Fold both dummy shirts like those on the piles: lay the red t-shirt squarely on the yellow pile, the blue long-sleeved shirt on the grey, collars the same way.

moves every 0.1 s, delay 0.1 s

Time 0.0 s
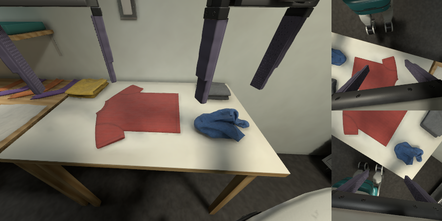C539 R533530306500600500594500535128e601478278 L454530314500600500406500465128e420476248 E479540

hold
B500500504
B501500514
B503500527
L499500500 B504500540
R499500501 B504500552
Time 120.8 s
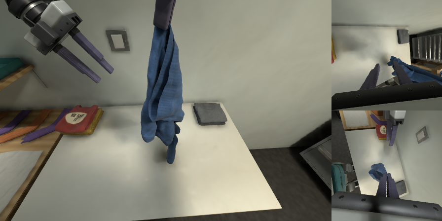C545 R499510318479593529534479592003e570497293 L452550344552585503585448505050e381515280 E503546

hold
hold
hold
hold
hold
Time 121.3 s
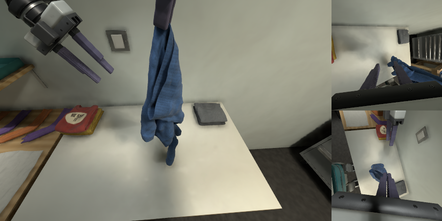C545 R499510318479593529534479592003e570497293 L452550344552585503585448505050e381515280 E503546

hold
hold
hold
hold
hold
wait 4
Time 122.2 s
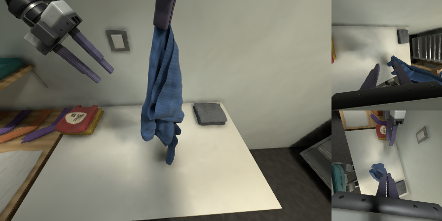C545 R499510318479593529534479592003e570497293 L452550344552585503585448505050e381515280 E503546

hold
hold
hold
hold
hold
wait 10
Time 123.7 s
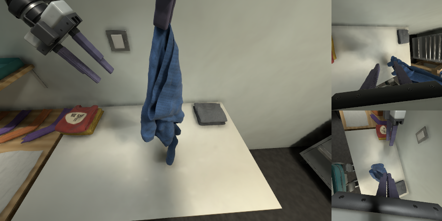C545 R499510318479593529534479592003e570497293 L452550344552585503585448505050e381515280 E503546

hold
hold
L501500497505503498500
R501500501500501501500e505496497 L501499495510506497503
R502500501499502501500e507495496 L500499494512508496500
R503499502499503501500e507495496 L501499494512508496500
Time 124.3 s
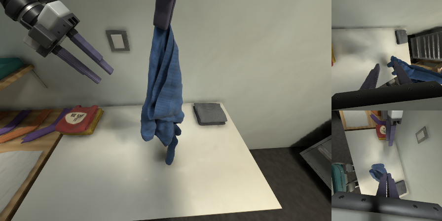C545 R499511318478593529535480591003e571496292 L452550342555583508584446495050e378518275 E503546

R504499504499503502500e508496496 L501499494512508496500
R504500504499504502500e509497496 L501499494512508496500
R505500505499505502500e509497496 L502499494511508496500
R506499505499506503500e509497496 L502499494511508496503
R507499506499506503500e510498496 L502499495512508496500
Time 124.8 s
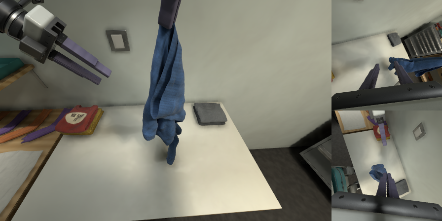C545 R502511321477593529543483589004e576494290 L453549339563576517577444470056e372523267 E503546

R508500507499507503500e510498496 L502499495512508496500
R507500507499507503500e510498496 L502499494511508497500
R508500507499507504500e510498496 L502500494511508497500
R508499507498508504500e509499497 L503499494512508496500
R509499508498508504500 L503499495512508496504
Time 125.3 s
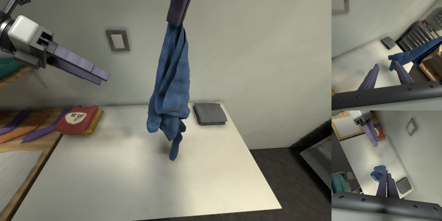C545 R506510324475592530555488582003e581493288 L454549336571567523567448446056e368527259 E503546

R509500508498508504500 L503499495511508496500
R509500509498509504500 L503499494511508496500
R509500508499509504500 L504499494511508497500
R508500508499508504500 L504499494510507497500
R509499508498508504500 L506500495509507497500
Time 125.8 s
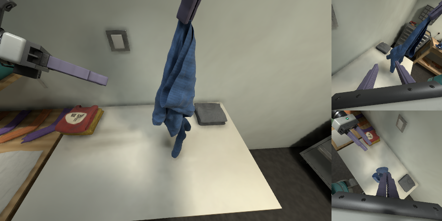C545 R511510329473591531568495573003e585495288 L456549333578557525554458427060e365531254 E503546

R509499508498508503500 L507500495509507497500
R508500508498508503500 L509500495510506497500
R508500507499508504500 L510498495510506497500
R508500507499508504500 L511499495509507497500
R508500507499507503500 L512499495509507497500
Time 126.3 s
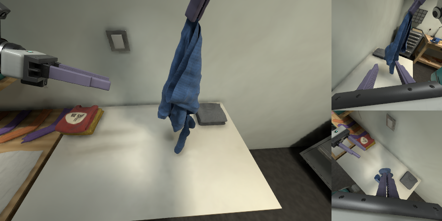C545 R515510333471590532579503561003e589496287 L461548330585547525542470414060e365532251 E503546

R507500506499506503500 L513499495509507496500
R506499505499506503500 L514499495510506496500
R505499505499505502500 L515500495510506497500
R504499504499504502500 L515499495510506497500
R503500504499504502500 L516499495509507497500
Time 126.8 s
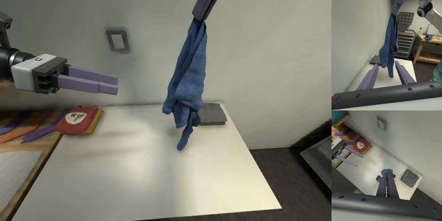C545 R519510336471590534585508552003e591497287 L468548327590538522529485406060e365534252 E503546

R503500503499503502500 L517499496509507497500
R503500502500502501500 L517500496510507497500
L516500496509506497500
R501499500500501500500 L509499497505503498500
hold
